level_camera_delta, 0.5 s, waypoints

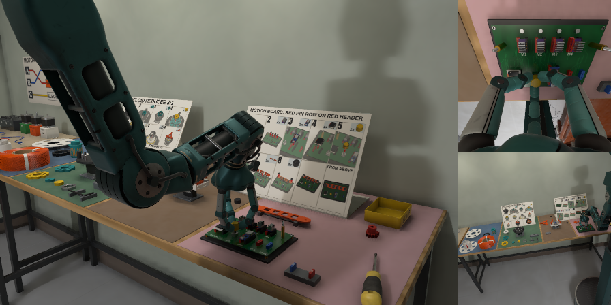R 7 369 797, 3 100 -1, 38 -2 -92, 12, tips 0 -12 152, 14 8 152, -13 8 151. Base. Camera 414, 0 24 97, 100 2 0

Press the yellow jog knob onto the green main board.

R500507500500500500488t500509495i486495493m515494493
